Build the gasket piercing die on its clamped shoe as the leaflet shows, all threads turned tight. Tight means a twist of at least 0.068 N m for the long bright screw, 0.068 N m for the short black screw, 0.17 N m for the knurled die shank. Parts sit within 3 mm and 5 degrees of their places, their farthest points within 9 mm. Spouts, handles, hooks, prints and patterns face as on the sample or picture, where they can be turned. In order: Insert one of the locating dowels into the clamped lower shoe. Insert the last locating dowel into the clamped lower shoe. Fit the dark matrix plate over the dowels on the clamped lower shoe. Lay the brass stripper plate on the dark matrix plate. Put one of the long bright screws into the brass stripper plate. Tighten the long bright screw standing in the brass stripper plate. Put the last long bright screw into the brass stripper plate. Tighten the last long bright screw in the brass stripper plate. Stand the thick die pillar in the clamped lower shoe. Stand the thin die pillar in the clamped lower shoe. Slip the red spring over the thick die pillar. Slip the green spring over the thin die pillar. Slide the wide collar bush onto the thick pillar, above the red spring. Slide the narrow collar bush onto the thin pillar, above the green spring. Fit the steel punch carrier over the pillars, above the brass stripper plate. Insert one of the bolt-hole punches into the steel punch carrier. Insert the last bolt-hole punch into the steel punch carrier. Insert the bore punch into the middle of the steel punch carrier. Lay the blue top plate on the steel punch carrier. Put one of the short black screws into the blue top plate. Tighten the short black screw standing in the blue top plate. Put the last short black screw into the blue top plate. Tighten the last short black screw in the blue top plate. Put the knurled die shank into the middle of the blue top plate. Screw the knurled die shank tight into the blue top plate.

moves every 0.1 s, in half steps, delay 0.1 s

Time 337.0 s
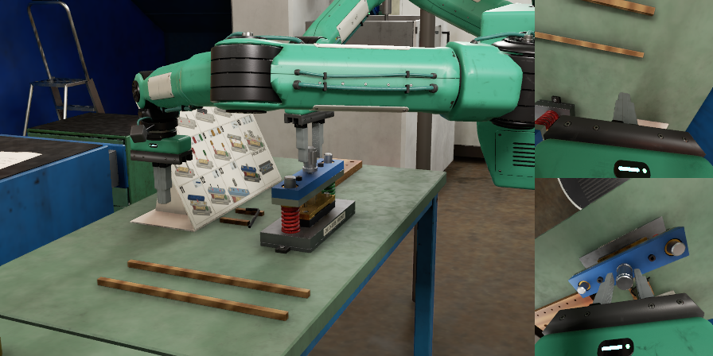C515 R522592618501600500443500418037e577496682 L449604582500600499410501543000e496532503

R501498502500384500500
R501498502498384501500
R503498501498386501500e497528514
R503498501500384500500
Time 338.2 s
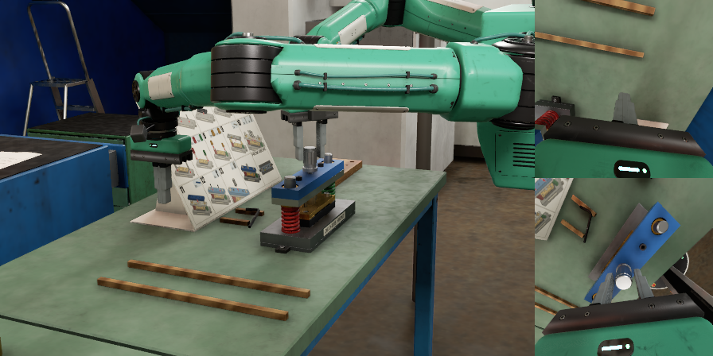C515 R521592618500600500588500548037e576514691 L449604582500600499410501543000e496532503

R503498501500384500500
R504498499500386500500e498520504
R503498501500388500500
R503498501500402500500
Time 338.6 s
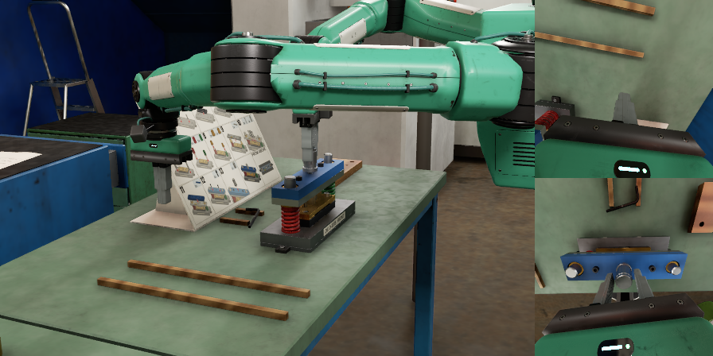C515 R521592618500600500529500596037e575518692 L449604582500600499410501543000e496532503

R503498501502424499500
R503498501500460500500
hold
hold
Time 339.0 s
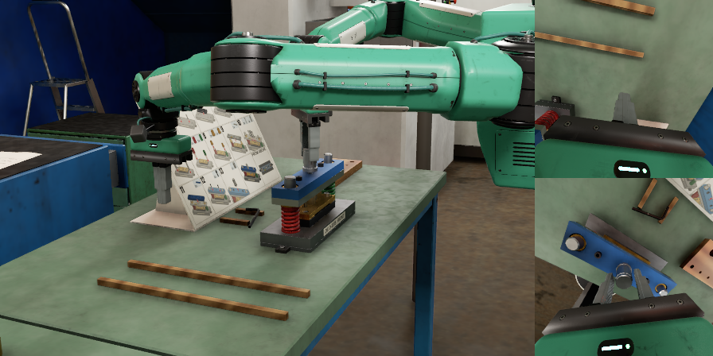C515 R521592618500600499473501596037e575520693 L449604582500600499410501544000e496532503

R503498501501500502462
hold
hold
hold
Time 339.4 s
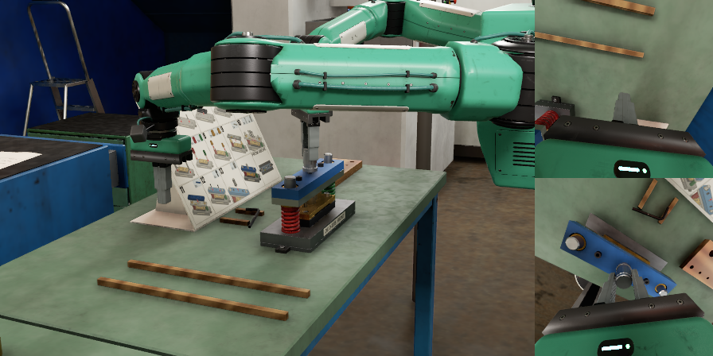C515 R521592618500600500473500596027e576520693 L449604582500600499410501543000e496532503

hold
R503498501500532500500e498490494
R503498501500580500500
R503498501500606500500
R503498501500614500500
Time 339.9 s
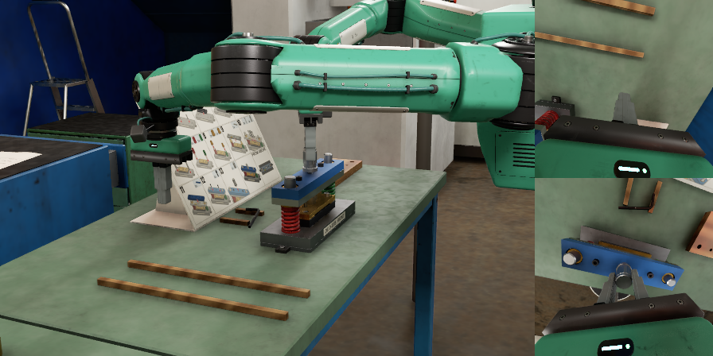C515 R521592618500600500502500600027e576518692 L449604582500600499410501543000e496532503

R503498501500618500500e497484492
R503500501500616500500
R503500501500616500500e499482491
R503500501500616500500
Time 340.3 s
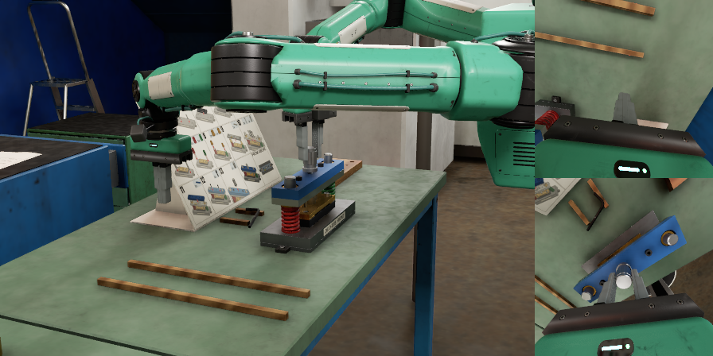C515 R521592618500600500585500553027e575515691 L449604582500600499410501543000e496532503

R503500501500616500500
R504500502500616500500e500482493
R504500502500614500500
R504500502500616500500e501478490
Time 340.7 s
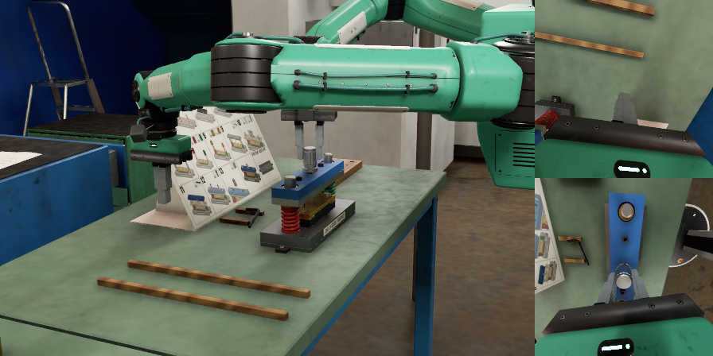C515 R521592618501600500594499467027e576510689 L449604582500600499410501544000e496532503

R504500502500616500500
R504500502500616500500
R504500499500616500500e501476487
R504500499500616500500
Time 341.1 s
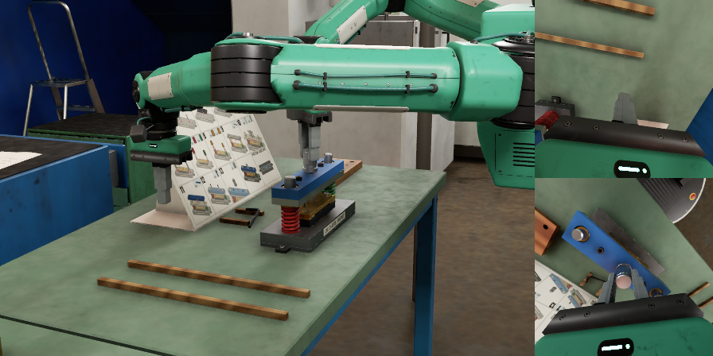C515 R521592618501600499533499406027e576505687 L449604582500600499410501543000e496532503

R504500499500616500500
R506500501500616500500e502470482
R504500499500616500500
R504500499500616500500
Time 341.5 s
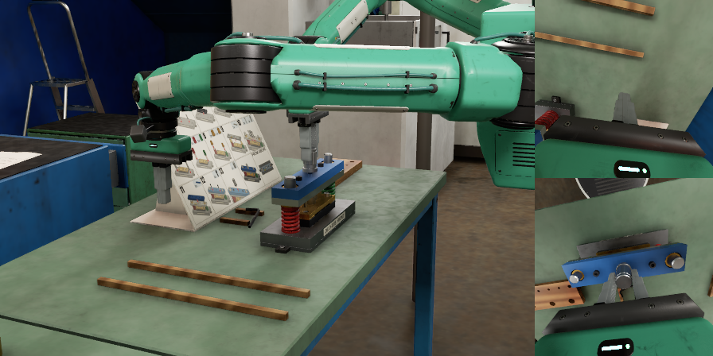C515 R521592618501600499447499415027e577498683 L449604582500600499410501543000e496532503

R504500499500616500500
R504500499500616500500e500464468
R504500499500616500500
R504500499500616500500
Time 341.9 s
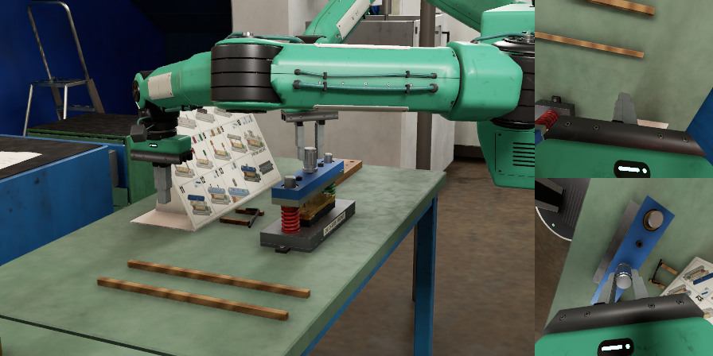C515 R521592618500600499401500488027e578490677 L449604582500600499410501544000e496532503

R504500499500586500500
R504500499500536500500
hold
hold
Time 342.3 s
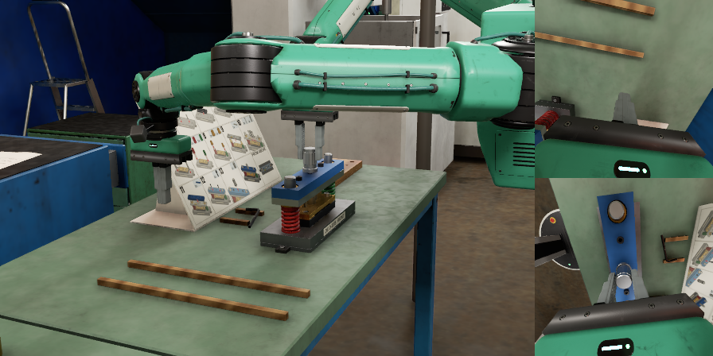C515 R521592618499600499407500537027e578484672 L449604582500600499410501543000e496532503

R503498501500500500500
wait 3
R503498501500500500510
hold
hold
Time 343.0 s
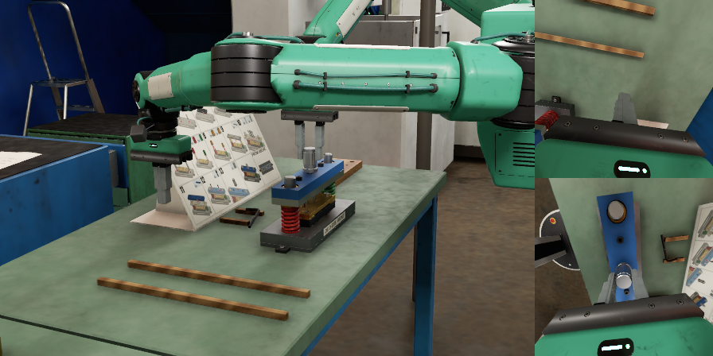C515 R521592618500600499407500537027e578484671 L449604582500600499410501543000e496532503

hold
R503498501500494500500
R503500501500454500500
R503500501500408500500
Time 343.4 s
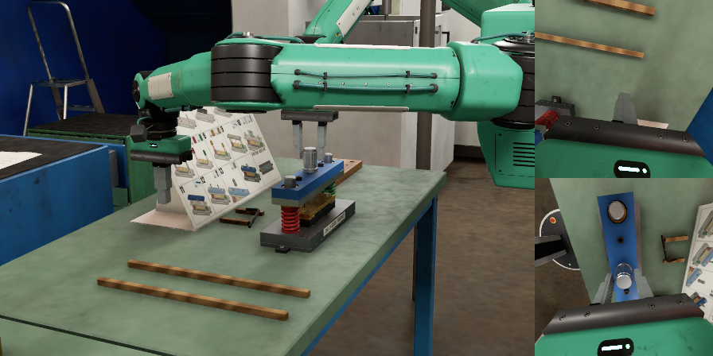C515 R521592618500600499407500536037e578484672 L449604582500600499410501543000e496532503

R503500501500388500500
R504498502500384500500
R503498501500384500500
R503498501500386500500e494536523
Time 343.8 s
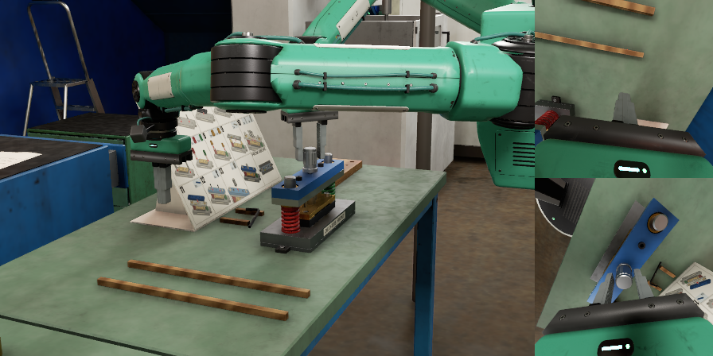C515 R521592618501600499409500459037e577492679 L449604582500600499410501544000e496532503

R503500501500384500500
R502498499500384500500
R503498501500384500500
R503500501500386500500e497528514
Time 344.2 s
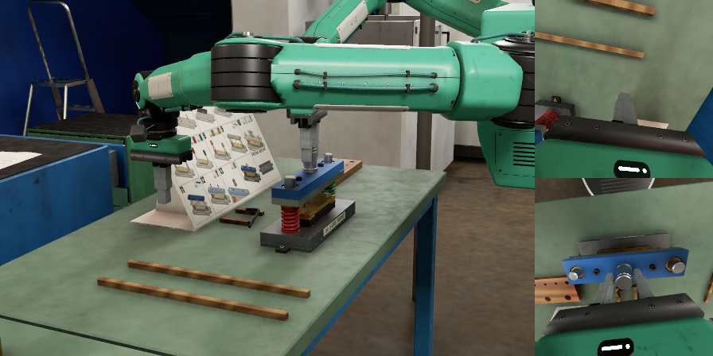C515 R521592618501600500475500403037e576500684 L449604582500600499410501543000e496532503

R503500501500384500500
R503498501500384500500
R503498501500384500500
R503498501500384500500e497526509
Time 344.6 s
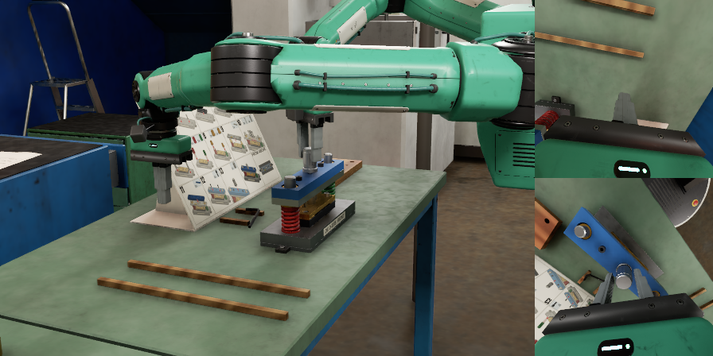C515 R521592618501600501559500419037e576506687 L449604582500600499410501543000e496532503

R503498501500384500500
R503498501499384498500
R503498501499384498500e497522507
R503500501500384500500
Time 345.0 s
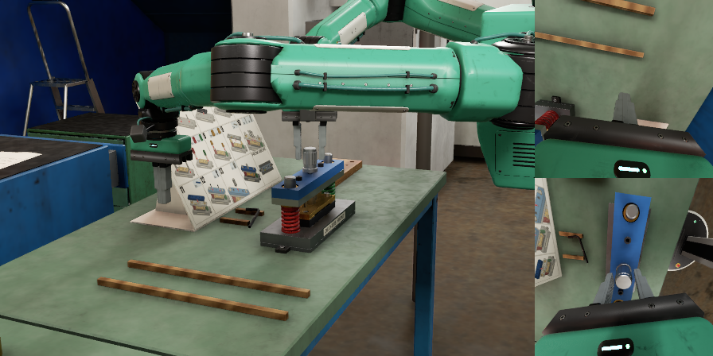C515 R521592618501600501600500496037e576512690 L449604582500600499410501543000e496532503

R503498501500384500500
R503500501500384500500e496524505
R502498499500384500500
R503498501500386500500
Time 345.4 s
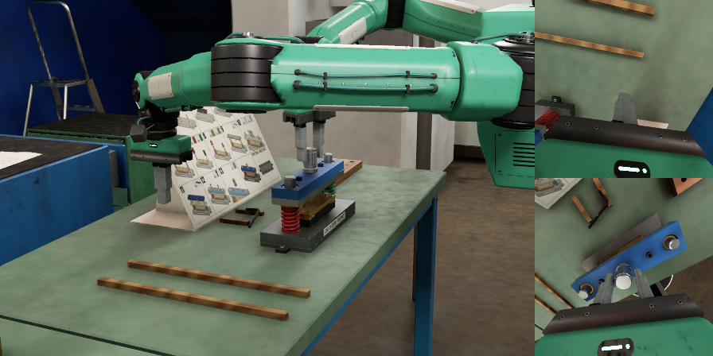C515 R521592618500600500565500576037e575516691 L449604582500600499410501543000e496532503

R503498501500384500500e499514503
R503498501500388500500
R503498501500428500500
R503500501501474502500
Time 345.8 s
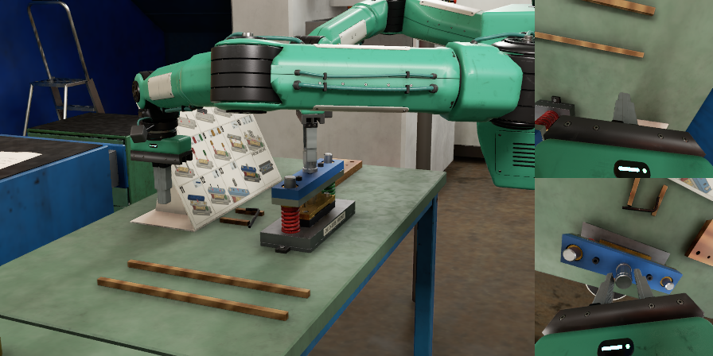C515 R521592618500600500484500599037e576519692 L449604582500600499410501544000e496532503

hold
hold
hold
R503498501500500500462
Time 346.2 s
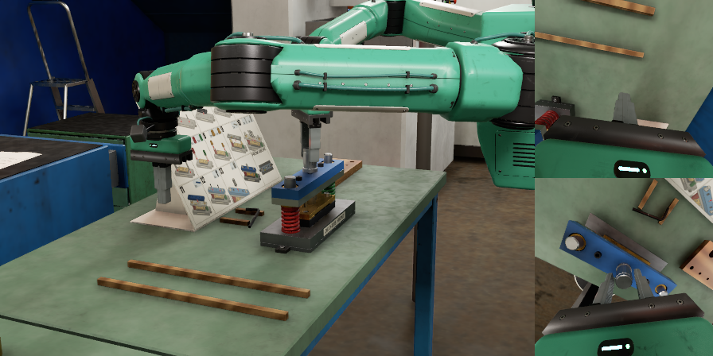C515 R521592618499600500472500596037e576520693 L449604582500600499410501543000e496532503

hold
hold
hold
R503498501500524500500
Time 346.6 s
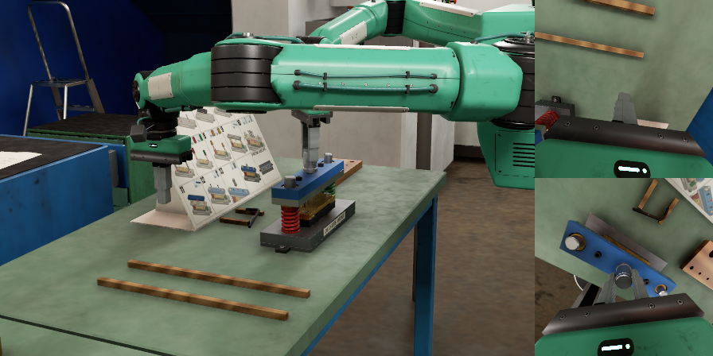C515 R521592618499600500472500596027e576520693 L449604582500600499410501543000e496532503

R503498501500570500500
R503498501500604500500e497486492
R503498501500614500500
R503498501500616500500
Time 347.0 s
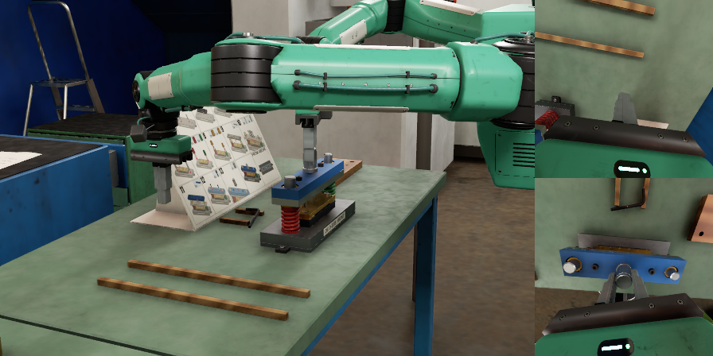C515 R521592618500600500529500596027e575518692 L449604582500600499410501543000e496532503

R503498501500616500500e497486492
R503498501500616500500
R503498501500616500500e500482493
R503498501500616500500
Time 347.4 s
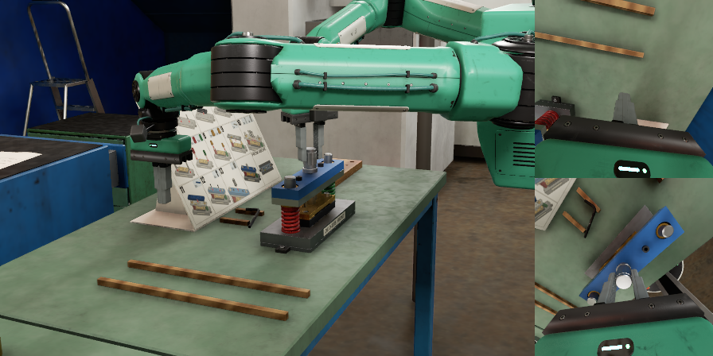C515 R521592618501600501593499537027e575514690 L449604582500600499410501543000e496532503

R504498502500614500500
R504498502498616501500e502478492
R504498502500616500500
R504498502500616500500
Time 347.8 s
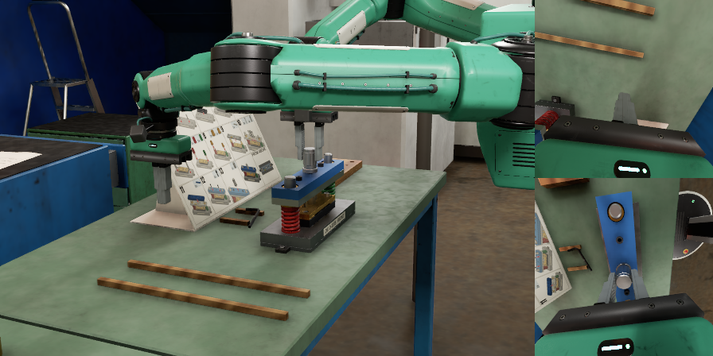C515 R521592618501600500587499451027e576509689 L449604582500600499410501543000e496532503

R506498501500616500500
R506498501500616500500e501476487
R506498501500616500500
R504498499500616500500
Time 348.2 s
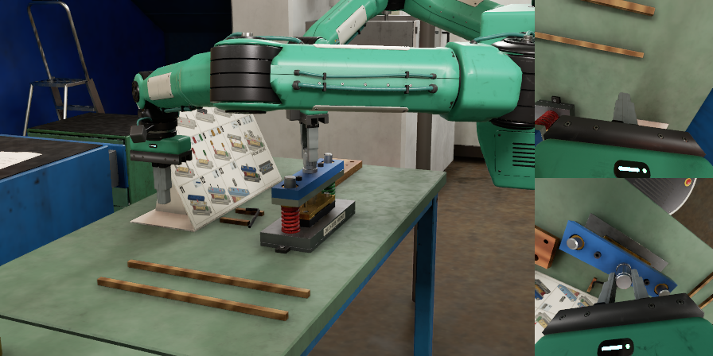C515 R521592618501600499516499401027e576504686 L449604582500600499410501543000e496532503

R504498499500616500500
R504498499500614500500e501468480
R504498499500616500500
R504498499500616500500
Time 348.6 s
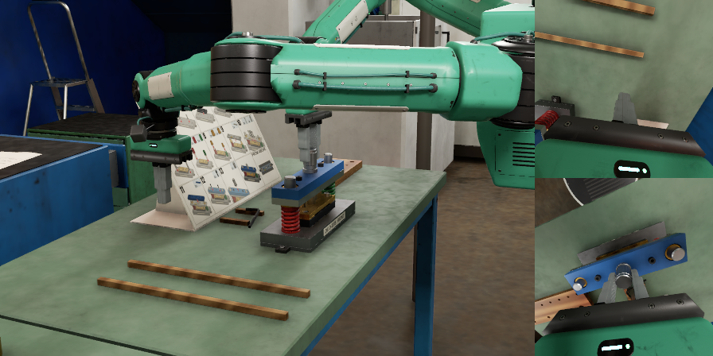C515 R521592618501600499434499425027e577497683 L449604582500600499410501544000e496532503

R504498499500616500500
R504500499500616500500e501462466
R504500499500616500500
R504498499500594500500
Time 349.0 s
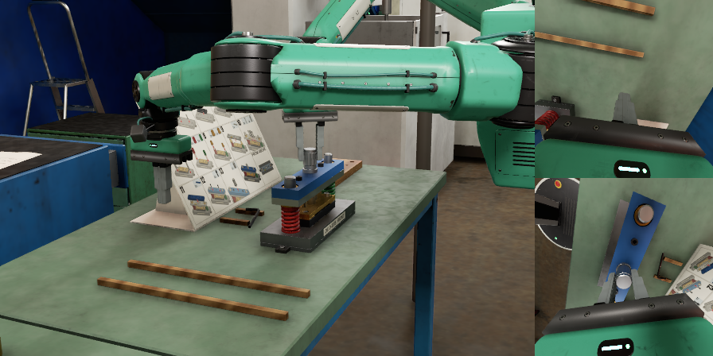C515 R521592618500600499400500505027e578489676 L449604582500600499410501544000e496532503

R504498499500546500500
hold
hold
R504498499500500500511
hold
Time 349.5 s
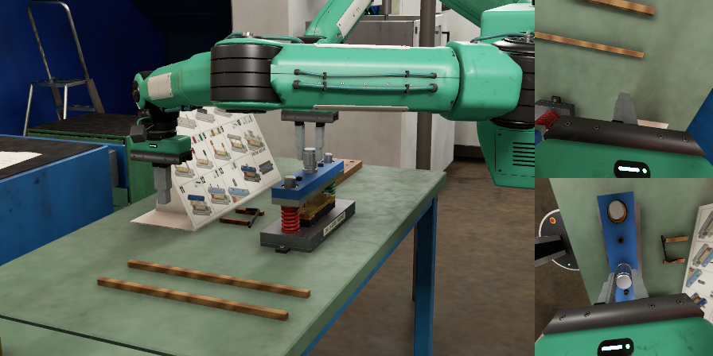C515 R521592618499600499407500537027e578484672 L449604582500600499410501544000e496532503

hold
hold
hold
hold
R503498501
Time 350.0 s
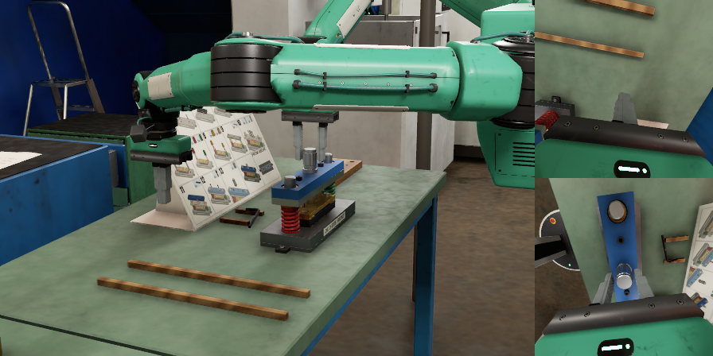C515 R521592618499600499407500537038e578484672 L449604582500600499410501543000e496532503

R501498502500498500500
R501498502500494500500
R503498501500454500500
R503498501500408500500
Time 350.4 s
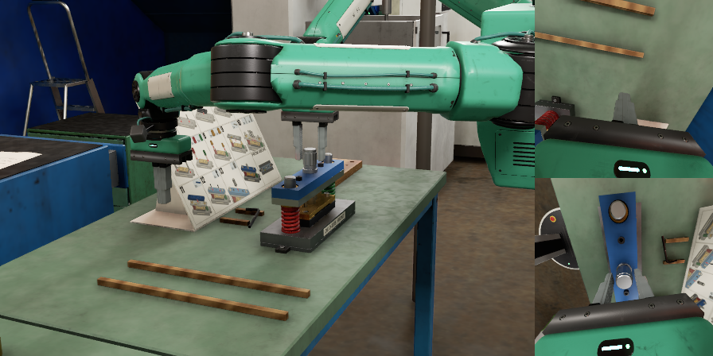C515 R521592618500600499405500531038e578484672 L449604582500600499410501544000e496532503

R503500501500388500500
R504500502500386500500
R503500501500384500500
R503498501500384500500
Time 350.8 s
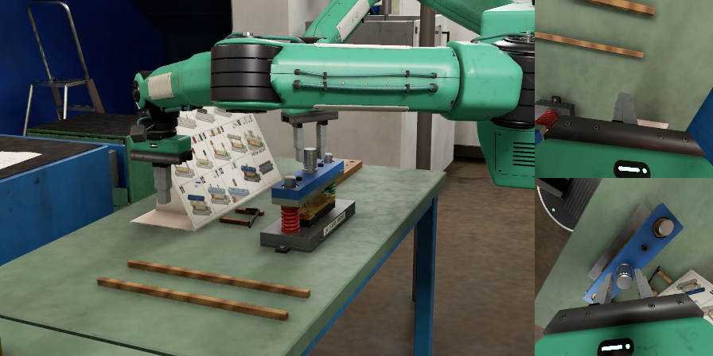C515 R522593618501600499414500449038e577493680 L449604582500600499410501544000e496532503

R503498501500384500500e495534518
R503498501500384500500
R503498501500384500500
R501500502500384500500
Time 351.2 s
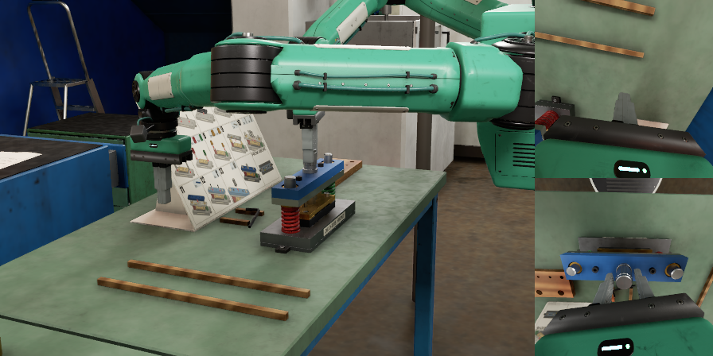C515 R522592618502600500486500401038e576500684 L449604582500600499410501543000e496532503

R503500501498384501500e496528512
R503498501498384501500
R503498501500384500500
R503498501500386500500
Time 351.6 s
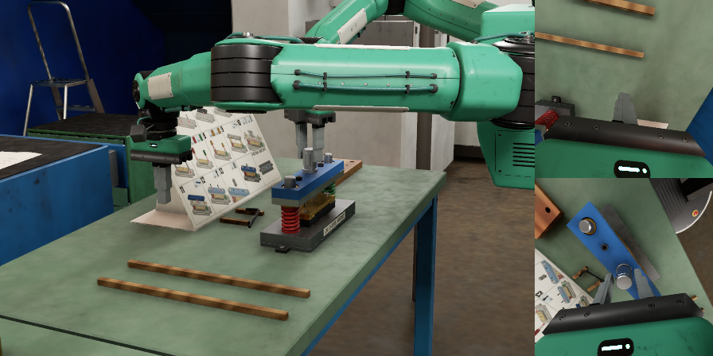C515 R522592618501600500569499427038e576507688 L449604582500600499410501543000e496532503

R503498501500384500500e497520507
R503498501500384500500
R502498499500384500500
R503500501500386500500
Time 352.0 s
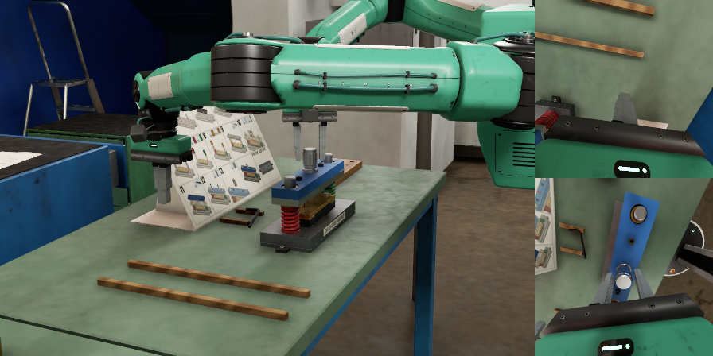C515 R521592618500600501600500508038e576511690 L449604582500600499410501543000e496532503

R503498501500386500500e498518504
R503498501502384499500
R502498499500384500500
R502500499500384500500e499518506
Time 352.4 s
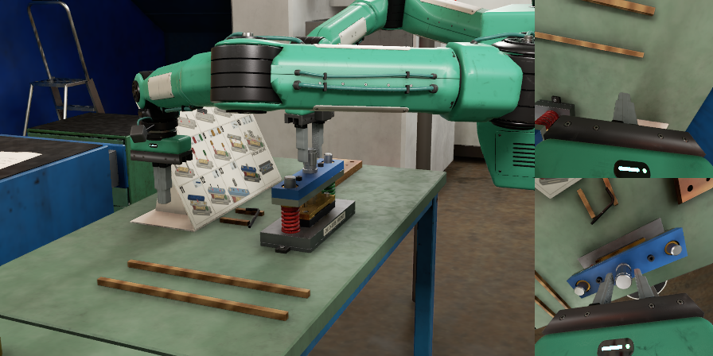C515 R521592618500600501556500583038e575516691 L449604582500600499410501544000e496532503

R503500501500384500500
R503498501500390500500
R503498501500428500500
R503498501501474502500
